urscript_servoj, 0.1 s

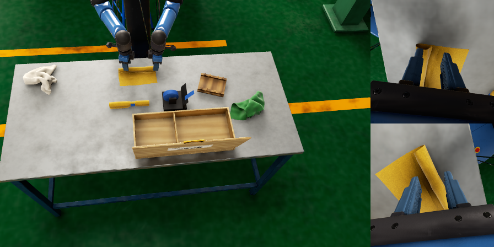R joints -19 -3 103 1 -102 -53, 392 -106 911, -5 1 -100, -95 31 5, 41. L joints -23 3 98 5 -99 -70, 418 50 916, -2 -8 -100, 100 -7 -2, 32. Torso joints 816. Base. Camera 1534 -88 2312, -46 15 -88, 18 98 8
servoj([-0.3229, -0.0475, 1.7933, 0.0217, -1.7866, -0.9295]) # right
rq_move(144) # right
servoj([-0.4090, 0.0456, 1.7024, 0.0823, -1.7357, -1.2174]) # left
rq_move(168) # left
set_torso([0.816])
set_base([0.000, 0.000, 0.0000])

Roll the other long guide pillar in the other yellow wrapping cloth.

servoj([-0.3341, -0.0626, 1.8194, 0.0133, -1.7681, -0.7892]) # right
rq_move(136) # right
servoj([-0.3102, 0.0333, 1.7314, 0.1322, -1.7327, -1.3078]) # left
rq_move(109) # left
set_base([0.000, 0.000, 0.0003])
